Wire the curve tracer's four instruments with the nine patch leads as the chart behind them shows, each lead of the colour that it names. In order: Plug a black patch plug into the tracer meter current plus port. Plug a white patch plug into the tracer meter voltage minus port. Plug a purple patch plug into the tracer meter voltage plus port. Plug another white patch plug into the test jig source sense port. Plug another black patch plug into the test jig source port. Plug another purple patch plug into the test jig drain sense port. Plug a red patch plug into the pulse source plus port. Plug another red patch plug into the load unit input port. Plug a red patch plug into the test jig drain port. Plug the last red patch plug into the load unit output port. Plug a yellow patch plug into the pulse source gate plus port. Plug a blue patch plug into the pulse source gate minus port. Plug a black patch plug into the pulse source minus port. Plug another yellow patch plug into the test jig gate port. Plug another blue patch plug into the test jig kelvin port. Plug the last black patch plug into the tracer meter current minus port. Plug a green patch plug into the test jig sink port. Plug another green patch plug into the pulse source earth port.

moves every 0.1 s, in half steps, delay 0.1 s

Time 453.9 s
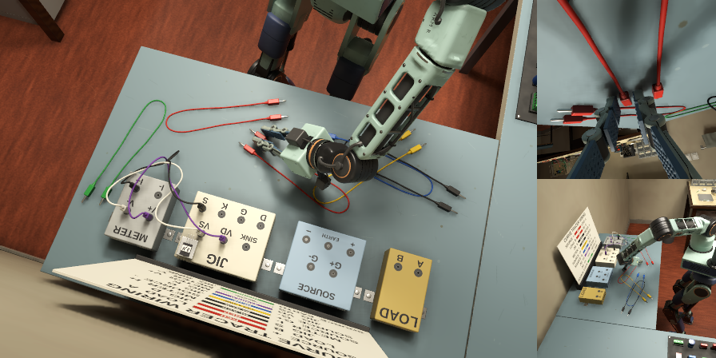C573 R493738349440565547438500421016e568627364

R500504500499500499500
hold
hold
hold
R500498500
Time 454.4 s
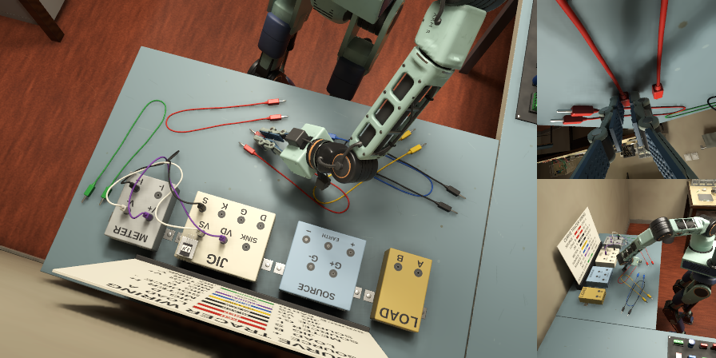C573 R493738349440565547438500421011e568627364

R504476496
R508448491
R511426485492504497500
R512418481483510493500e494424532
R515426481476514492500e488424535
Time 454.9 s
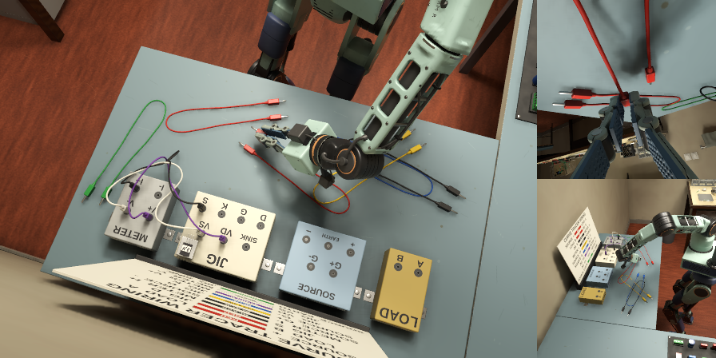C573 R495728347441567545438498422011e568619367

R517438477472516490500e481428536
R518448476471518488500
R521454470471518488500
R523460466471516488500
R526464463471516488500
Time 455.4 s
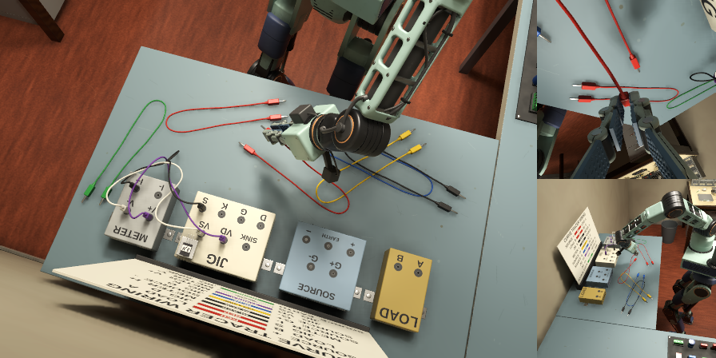C573 R499712341455583534426487434011e563599377

R528466462471516488500
R531470456468518488500
R532478455471518488500
R534482454471516488500
R532486452470516487500
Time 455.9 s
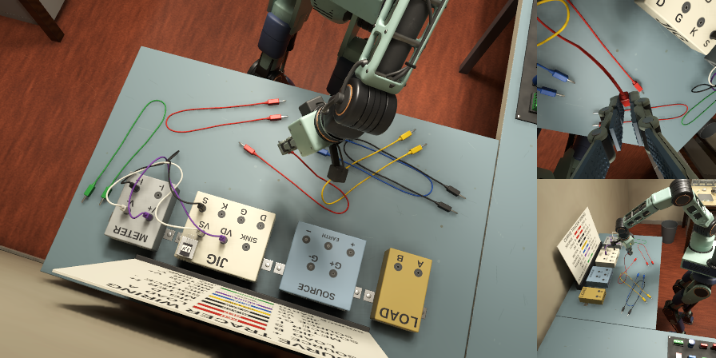C573 R507703330468594515415479452011e559589385

R535490452468516488500e497480521
R534494451468516488500e502486517
R535496450468516488500
R534498451471516488500
R535498452471516488500
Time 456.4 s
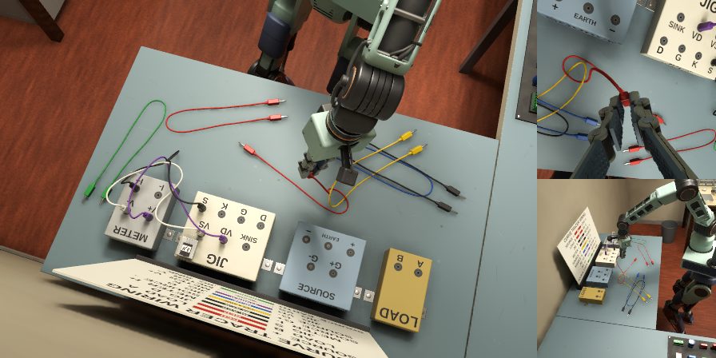C573 R517701316479597491407478472011e558584390

R535498450468516488500
R534498451468516488500
R534500451470516487500
R537502451470516487500
R534504451468516488500
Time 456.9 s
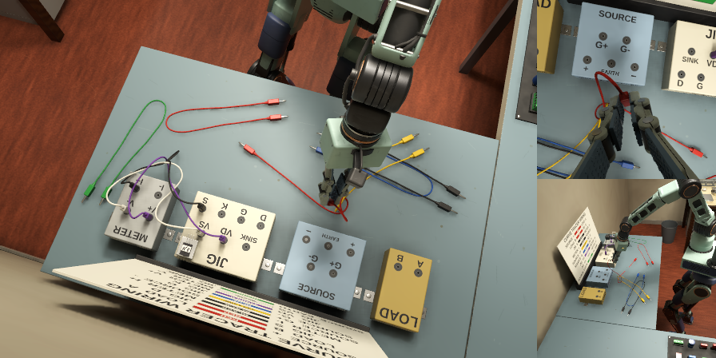C573 R526700303487593467402484493011e557582392

R534506451468516488500
R534512454470516487500
R532518455471516488500
R529534458475514490500
R527548465479510492500
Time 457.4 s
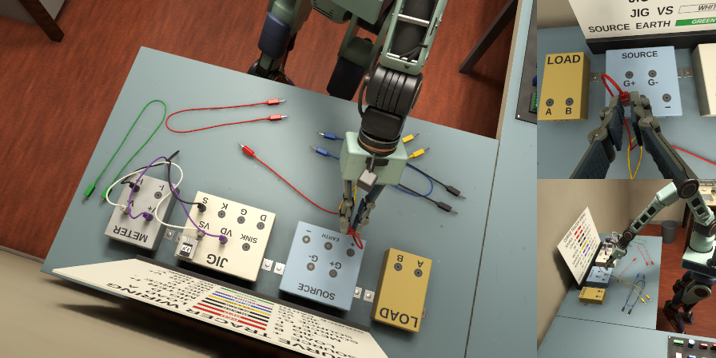C573 R535703290489582443401495512011e554583389

R518550478488504495500
R507542493
R503524500
R500510500
hold
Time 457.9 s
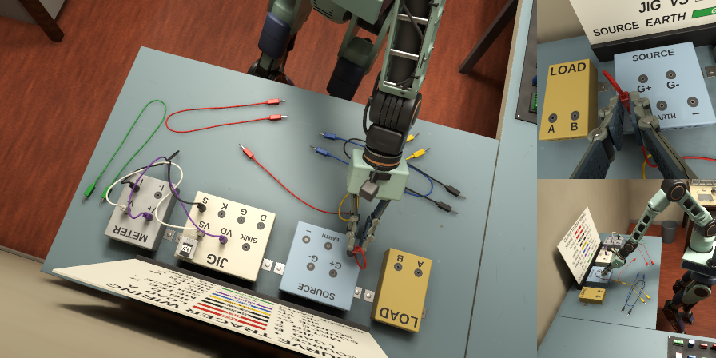C573 R539714285489576436401500517011e546589380

hold
R511504498500502500500
R522508494
R523514493
R519518494
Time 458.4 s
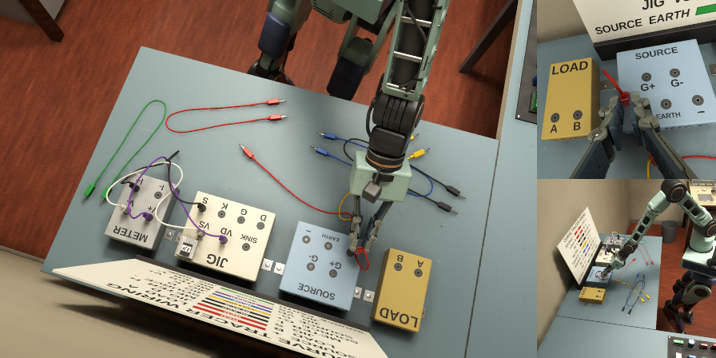C573 R541714284489576436402500517011e549590379

R510516496
R500514500499500499500
R488510505
R481504506
R478500506501498499500
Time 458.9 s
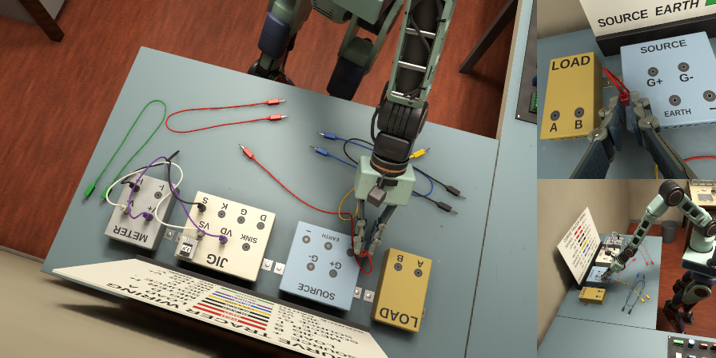C573 R543719284489576436402501518011e549593377

R478500506
R487500504
hold
hold
hold
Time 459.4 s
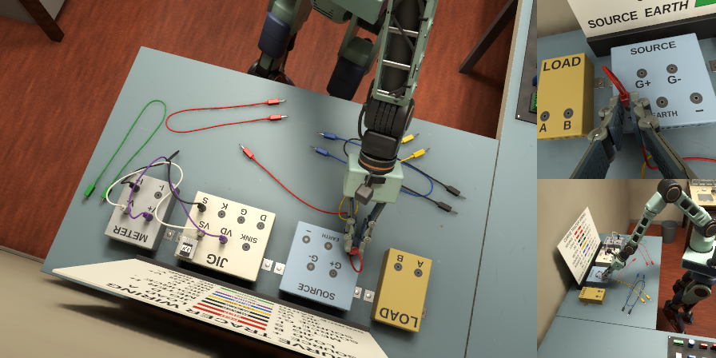C573 R539719285490576436401501517011e543592377

R490500504
R481502506499502501500
R480500507
R484500506
hold
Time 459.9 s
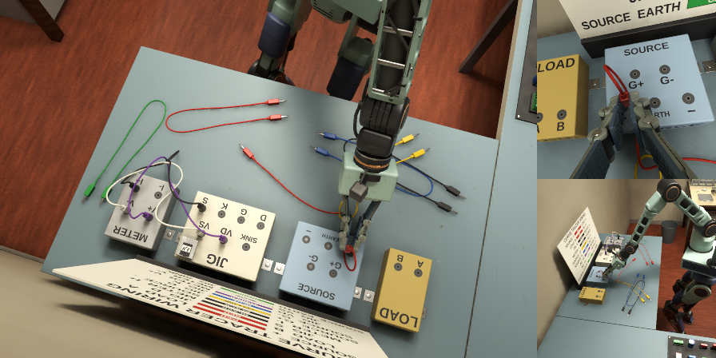C573 R536719286489576436402501517011e541592377

hold
R509500498
R517500495
R519500494
R516500494
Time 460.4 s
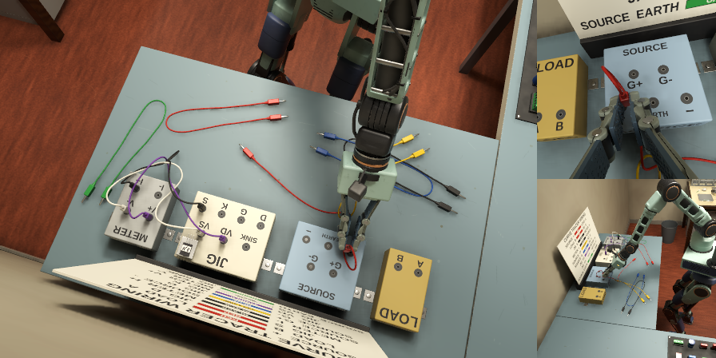C573 R536719286489576436402501517011e542592377

R510500496
hold
hold
hold
R501498501
R501496501503498500500
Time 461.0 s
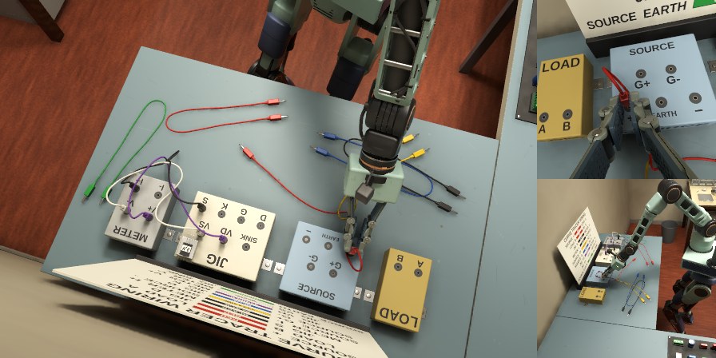C573 R539719285489576436402501518011e544592377

R500502500
R500508500
R500514500
R500514500
R500518500
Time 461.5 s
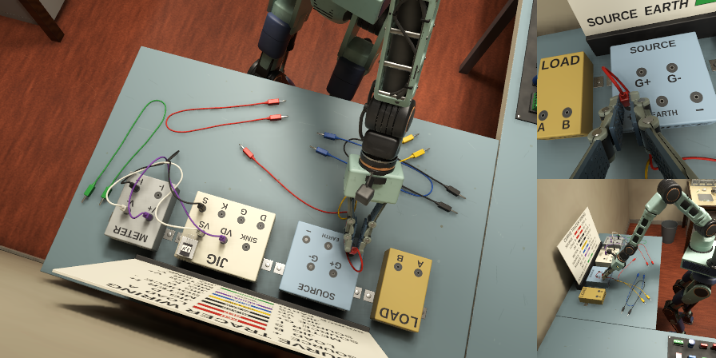C573 R539720285489576436401500517011e544593376

R500522500
R500526500
R500528500504500499500
R499530499
R500532500
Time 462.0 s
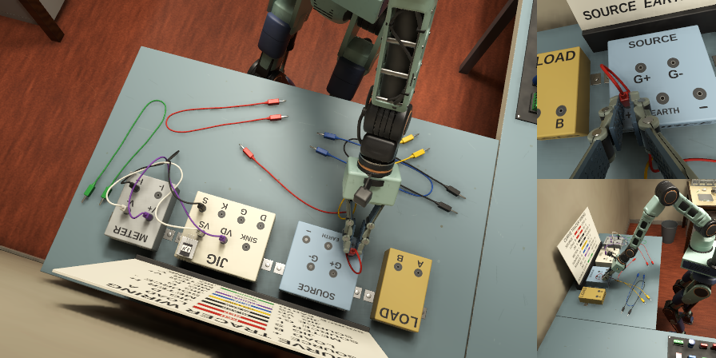C573 R539723285489576436401500517011e543595373

R500534500
R500534500507500499500
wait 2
R500520500
R500508500504500499500e496498501
R500500500e494494503
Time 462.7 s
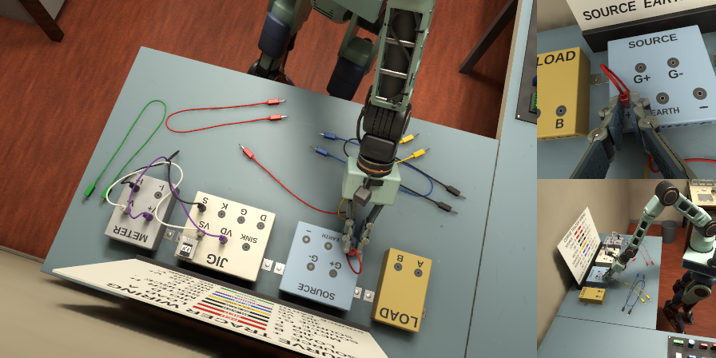C573 R539723285490576436401501517011e543595373

R500492500500500500500
R500494500
R500496500
hold
hold
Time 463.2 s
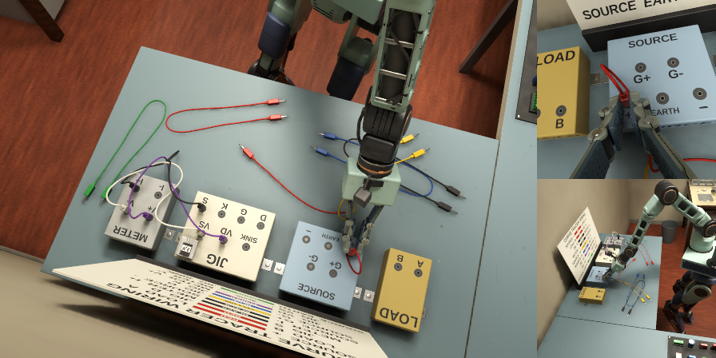C573 R539723285490576436401501517011e542595374

R500496500500500500515
hold
hold
hold
hold
R500502503
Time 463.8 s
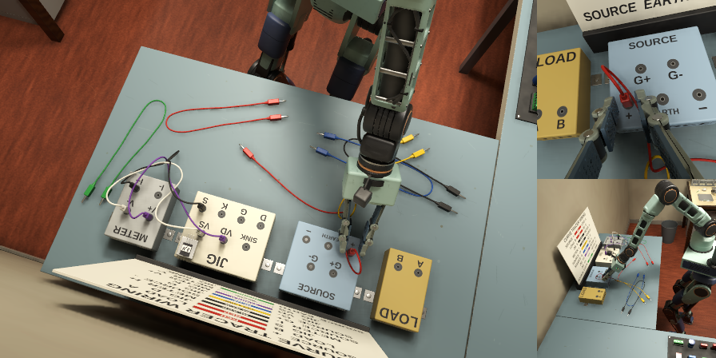C573 R539723284490576436401501517026e542594374

R502488514
R505464533
R507454544508496503500
R507462544521488508500
R505474536529484512500
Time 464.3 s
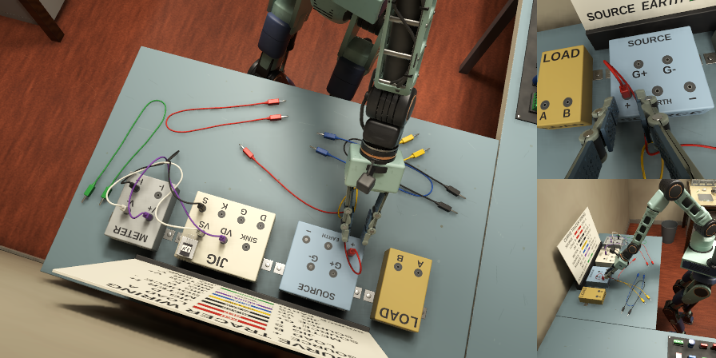C573 R540717291490578438401499515026e544588380

R505480530530482513500
R508484527530482513500
R504488529532484515500
R504490529532484515500
R505492530533484513500
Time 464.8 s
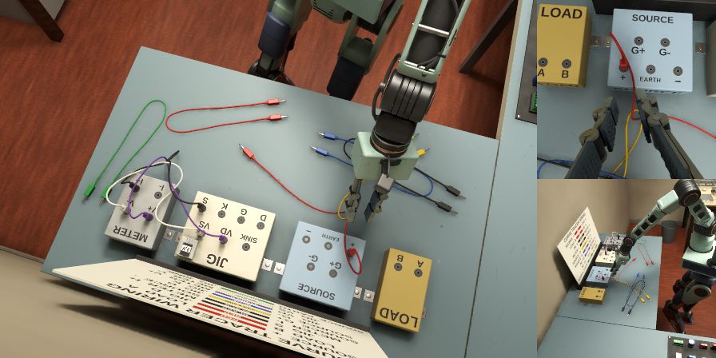C573 R541712300489591460401487497026e566588389

R504494531533484513500
R503494530530482513500
R504496531530482513500
R505498533530484513500
R505500533533484513500
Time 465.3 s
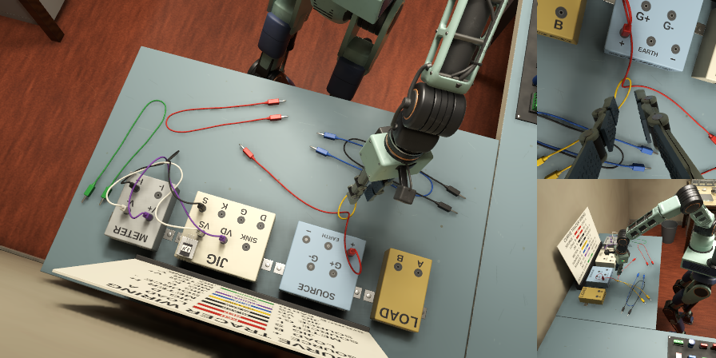C573 R542709308482597486405479476026e573593389

R504498531533484513500
R504500531532484512500e518532484
R505502533532482512500
R505502533532482512500
R504502531532484512500
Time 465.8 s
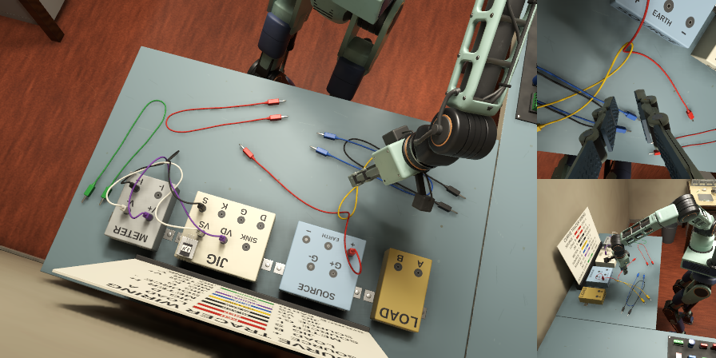C573 R544709317470595511414478455026e577601385

R504502531532484512500
R504502531530482513500
R504502531530482513500
R507504532532482512500
R504504531532484512500
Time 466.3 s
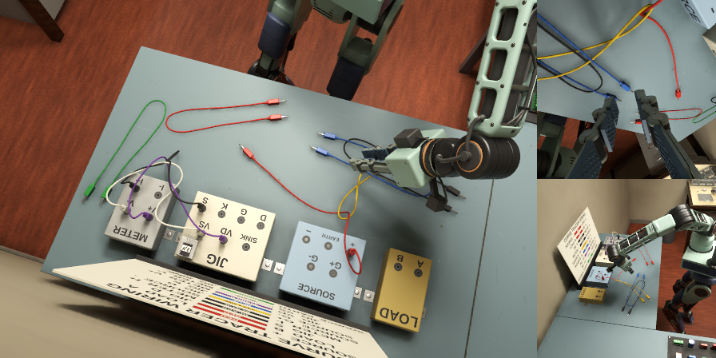C573 R545709326456584531425485436026e581609381

R504504531532484512500
R505504536532484512500
R507506544529484512500
R506506540521488508500e525520510
R503502521
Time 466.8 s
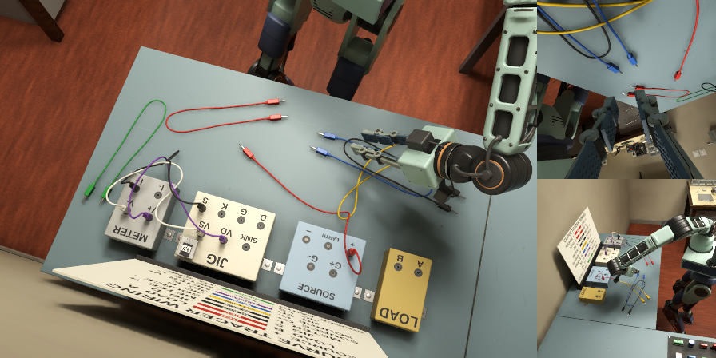C573 R546711336442567545437498422026e585618379

hold
hold
hold
R467510500500502500500
R435520499500504500500
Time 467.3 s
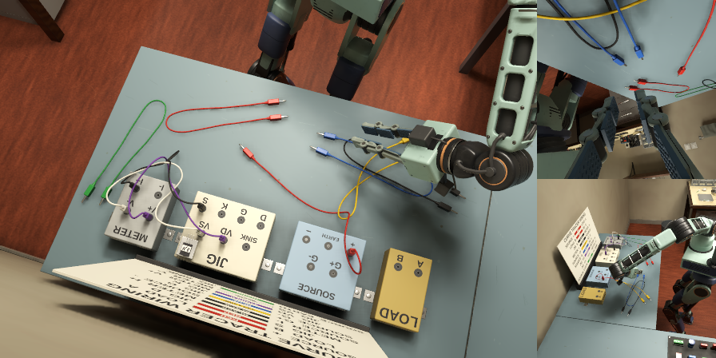C573 R547711338440565547439500421026e587619380

R408528499500508500500
R402532499500508500500
R398532500500510500500e464520465
R397532501500510500500
R395534500499508501500
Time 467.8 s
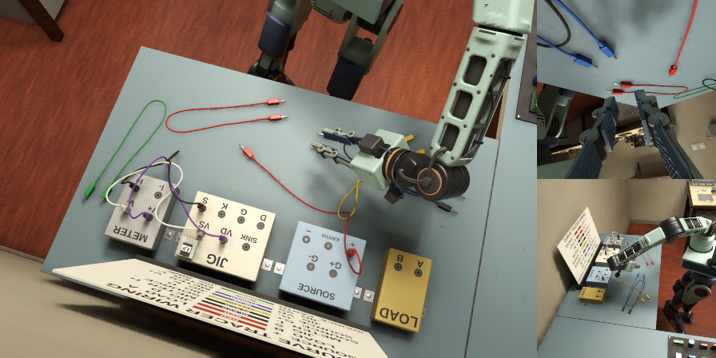C573 R523718338443564551433500425026e579622372

R397534498499508501500
R401536500500510500500
R405540499499508499500
R416544500499506499500e452538470
R432544499499504501500
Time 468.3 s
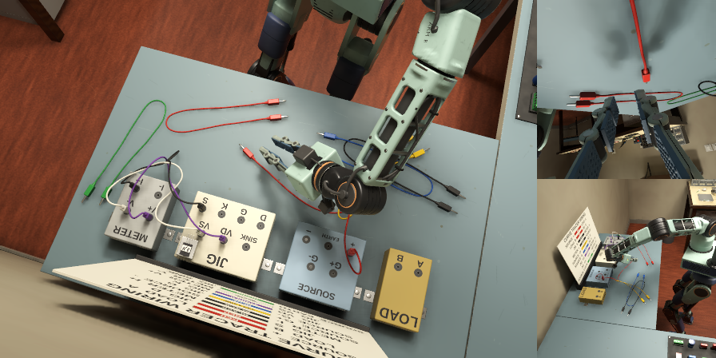C573 R496728338448564556427501432026e563630361

R460540501
R483536499
R497522500
R500508500
hold
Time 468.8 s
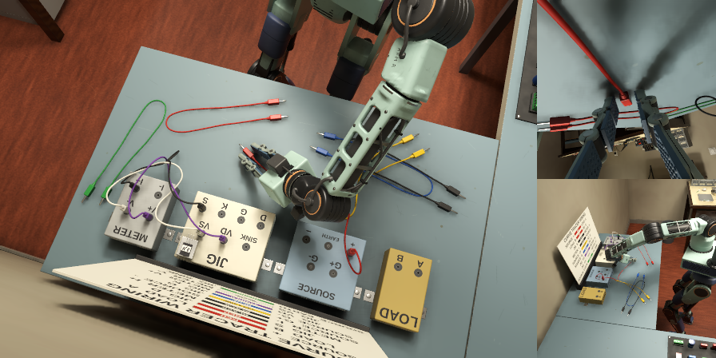C573 R486738338449564557425500433026e557639357

hold
R500504500499500499474
hold
hold
hold
hold
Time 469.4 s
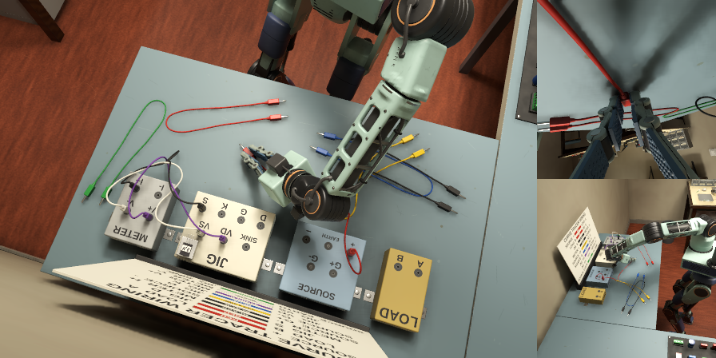C573 R486738338449564557425500433011e557638357

hold
R503488497
R510460493
R518430487496502498500
R527410482489504497500
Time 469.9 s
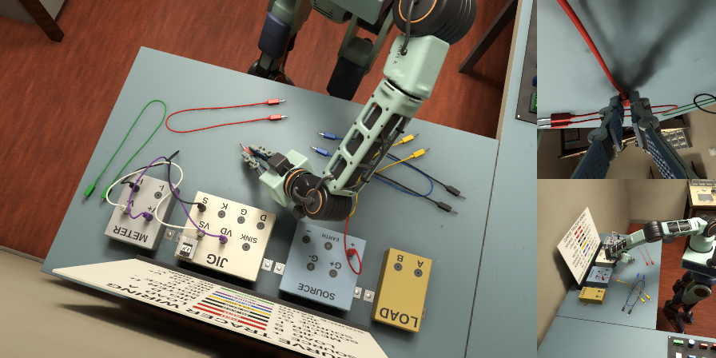C573 R487734337449565557426500433011e557636357

R534406475482508495500e514418531
R538418474474512491500e509418535
R543432470469514490500
R547442466468516488500
R555452459468516488500
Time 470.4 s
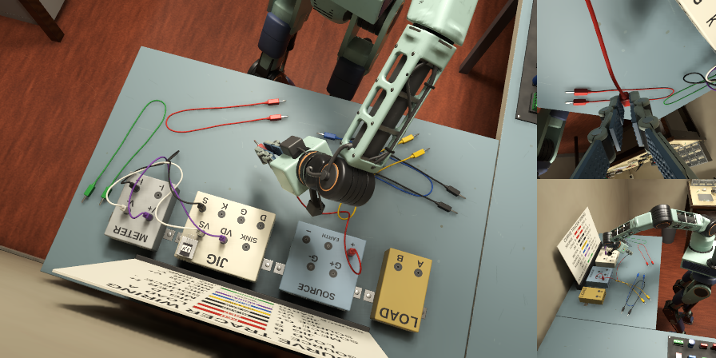C573 R496712331458578546420492440011e560613366

R558460456467514490500
R562470455467514490500
R565478453468514488500e512464535
R568486450467514487500e514472531
R568492450465514488500
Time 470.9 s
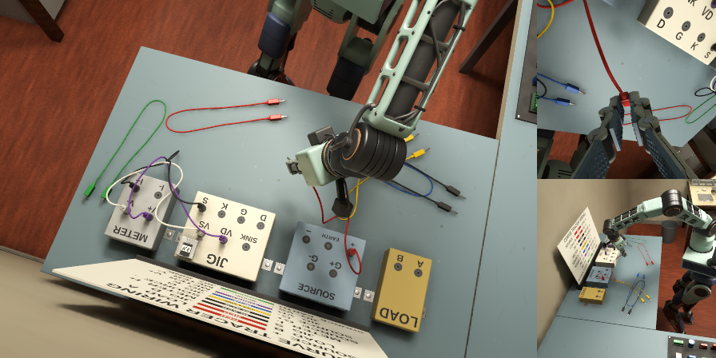C573 R512702319472593524412485456011e561599376

R569496449465514488500
R569498449467514490500
R568498450467514490500
R568498450465514488500
R569496449465514488500e521486527
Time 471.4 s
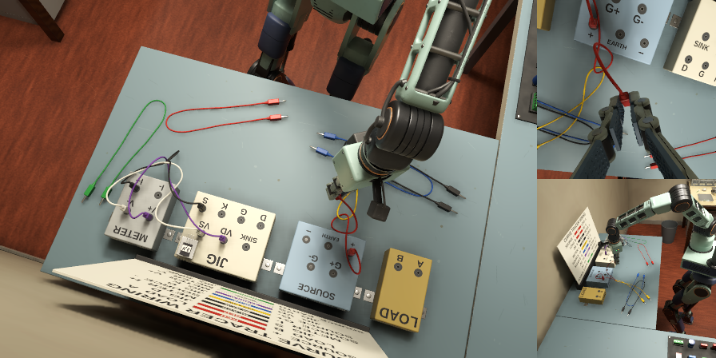C573 R531701305483599496405483474011e565593383

R569498451465514488500e524492524
R568498450465514488500
R568498450465514488500
R568498450467514490500
R568502450467514490500
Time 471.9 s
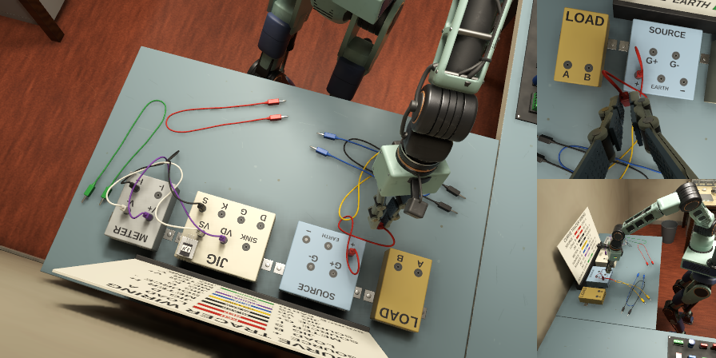C573 R550700291491594467401488492011e570591389

R569506449465512488500
R566514451465512488500
R565528455469512490500
R556544461478510493500
R538552471485506495500
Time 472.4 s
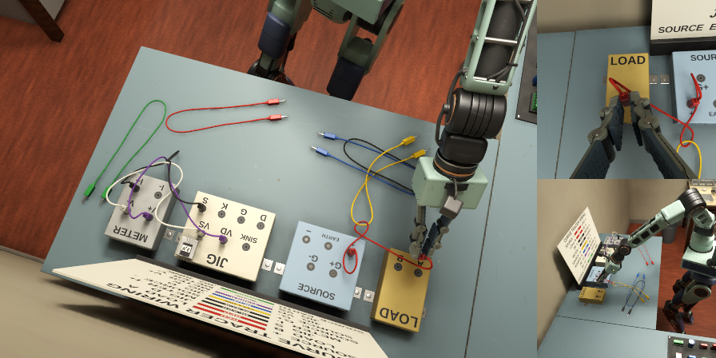C573 R568703278494580441400498507011e578596390

R518554487
R503540497
hold
hold
hold
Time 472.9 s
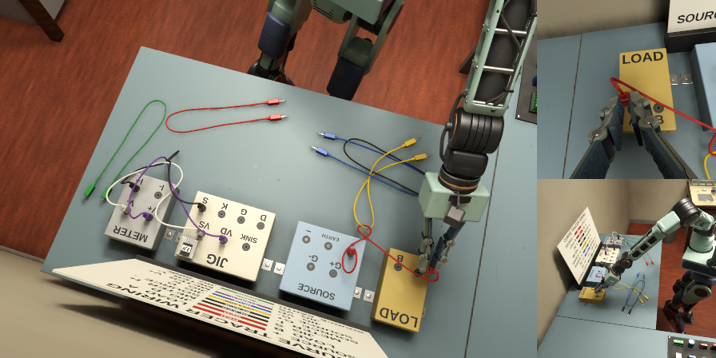C573 R573714274494576436400501510011e579603385

hold
hold
R499516501
R497530500
R499536499
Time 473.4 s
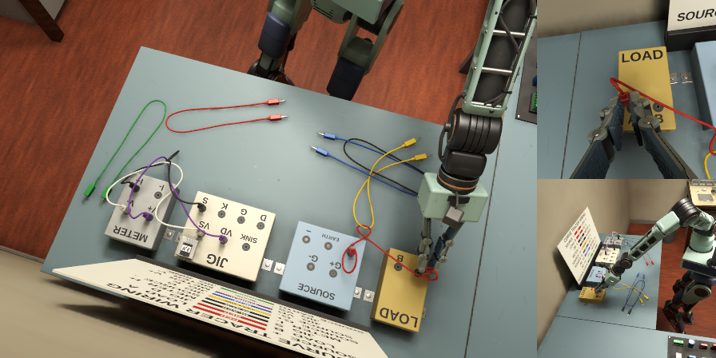C573 R573716275494577436400501510011e579603384

R500530500
R500528503500498500500
R500530500
R500528500503500500500
R499526499
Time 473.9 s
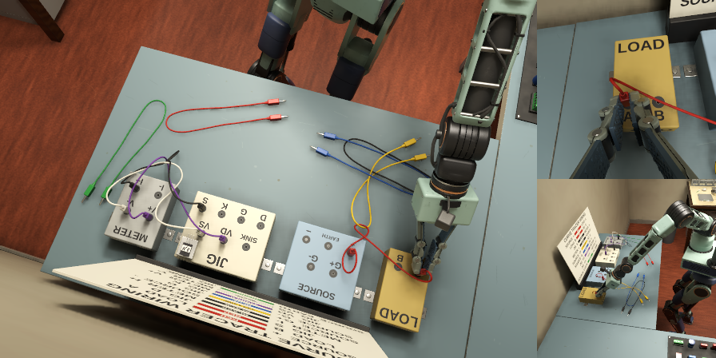C573 R573722274495576435400501509011e577606380

R499532499506500500500
R499532499
R499534499
hold
hold
R499520499506500500500
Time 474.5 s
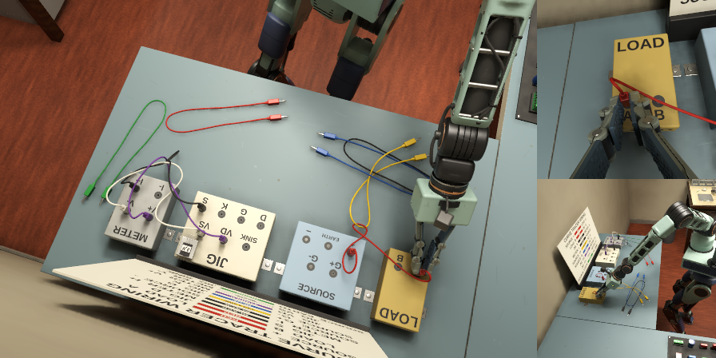C573 R573723274495576435400501509011e577607379

R500508500504500502500
R500500500503500500500
R500494500
R500494500500500500500
R500496500
